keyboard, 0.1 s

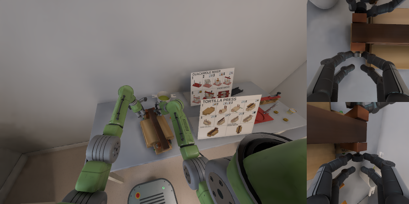R 45 633 511, -31 76 57, -28 -64 71, 23, tips 19 -20 147, 18 19 147, -18 14 146, -18 -14 146. L -87 637 468, 29 95 11, 34 1 -94, 20, tips 18 17 147, 18 -19 147, -18 -15 146, -18 15 146. Base. Camera 730, 0 74 68, 100 0 0

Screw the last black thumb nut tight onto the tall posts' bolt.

R> a1 s1 x15 thumb 0 1 -1 index 0 -2 -1 middle 0 -2 -1 ring 0 2 -1 L> x16 thumb 0 -3 -2 index 0 5 -3 middle 0 5 -2 ring 0 -5 -2
